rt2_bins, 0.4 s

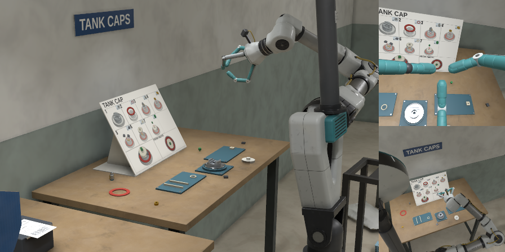R 542 -397 370, 87 -10 -49, -26 -93 -26, 22, tips 0 -17 168, 15 9 168, -15 9 168. Base. Camera -437 1571 731, 48 -84 -25, -87 -49 0

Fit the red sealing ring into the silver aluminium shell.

0 178 160 50 171 159 145 223 128 128 128 128 128 128 128 128 128 128 128 128
